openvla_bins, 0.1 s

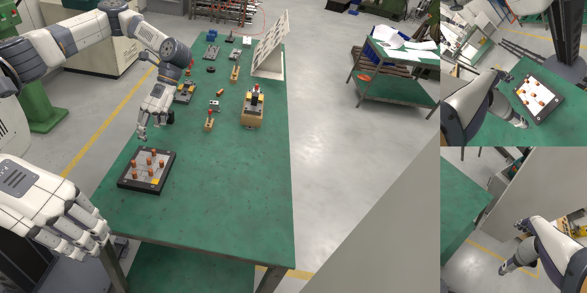R -228 117 378, -9 73 68, 98 18 -6, 96, tips 15 -12 123, 21 106 124, 4 106 125, -13 107 122, -28 104 102. L -200 -63 786, -9 73 68, 43 -58 69, 96, tips 15 12 123, 24 -105 124, 7 -106 125, -10 -40 66, -21 -39 60. Camera 677, 9 -73 -68

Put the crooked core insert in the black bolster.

done
